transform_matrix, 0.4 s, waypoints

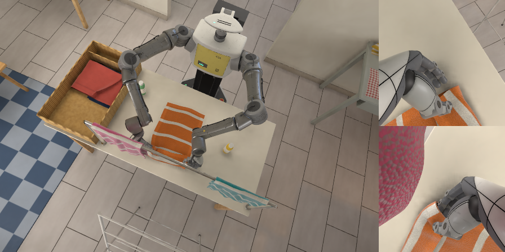R 772 -120 840, 11 84 -53, 10 -54 -84, 18, tips 16 34 134, 25 68 135, 6 69 135, -11 65 132. L 757 130 842, 23 -52 -82, 0 -84 54, 38, tips 14 -24 134, 25 -78 136, 7 -78 135, -11 -78 132. Base. Camera 1047 112 2218, -35 -5 -93, -39 91 10
right matrix: 0.989 0.097 0.113 0.772 -0.043 -0.540 0.840 -0.120 0.142 -0.836 -0.530 0.840; gripper: 0.018; thumb: 0.016 0.034 0.134; index: 0.025 0.068 0.135; middle: 0.006 0.069 0.135; ring: -0.011 0.065 0.132
left matrix: 0.973 0.004 0.231 0.757 0.128 -0.842 -0.524 0.130 0.192 0.540 -0.820 0.842; gripper: 0.038; thumb: 0.014 -0.024 0.134; index: 0.025 -0.078 0.136; middle: 0.007 -0.078 0.135; ring: -0.011 -0.078 0.132
base: 0.000 0.000 0.000

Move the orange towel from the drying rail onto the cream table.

right matrix: 0.989 0.097 0.113 0.773 -0.043 -0.540 0.840 -0.122 0.142 -0.836 -0.530 0.838; gripper: 0.004; thumb: 0.017 0.040 0.134; index: 0.025 0.060 0.135; middle: 0.006 0.062 0.135; ring: -0.011 0.055 0.131
left matrix: 0.973 -0.003 0.229 0.756 0.121 -0.841 -0.527 0.129 0.195 0.540 -0.819 0.842; index: 0.025 -0.076 0.135
